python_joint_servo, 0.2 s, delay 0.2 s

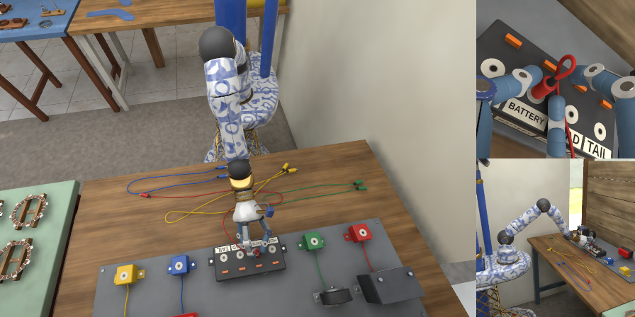R joints 13 45 14 105 -8 -31 77, 740 10 82, 88 11 -45, 17 -98 10, 27, tips 0 -23 147, 19 11 147, -17 11 145. Torso joints 480. Base. Camera 836 -33 764, -52 2 -85, 7 100 -2
arm.servo_j([0.234, 0.794, 0.252, 1.826, -0.141, -0.541, 1.336])
arm.gripper.move(0.027)
arm.move_thumb(0.000, -0.023, 0.147)
arm.move_index(0.019, 0.011, 0.147)
arm.move_middle(-0.017, 0.011, 0.145)
torso.move(0.480)
base.move(0.000, 0.000, 0.000)

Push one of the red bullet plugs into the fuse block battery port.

arm.servo_j([0.240, 0.799, 0.251, 1.815, -0.165, -0.530, 1.329])
arm.gripper.move(0.045)
arm.move_thumb(0.000, -0.022, 0.147)
arm.move_middle(-0.043, 0.018, 0.150)
